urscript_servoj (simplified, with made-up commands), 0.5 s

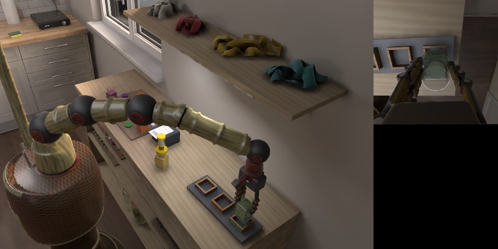R joints 51 58 9 41 0 71 -51, 550 -644 142, 1 0 -100, -1 -100 0, 55. Torso joints 272. Base. Camera -130 -1107 1112, 50 63 -60, 79 -61 2
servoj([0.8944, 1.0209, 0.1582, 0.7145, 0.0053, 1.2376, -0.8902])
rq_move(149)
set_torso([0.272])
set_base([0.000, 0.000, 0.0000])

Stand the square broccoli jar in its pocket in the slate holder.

servoj([0.8961, 1.0153, 0.1735, 0.7308, 0.0053, 1.2127, -0.8998])
rq_move(177)
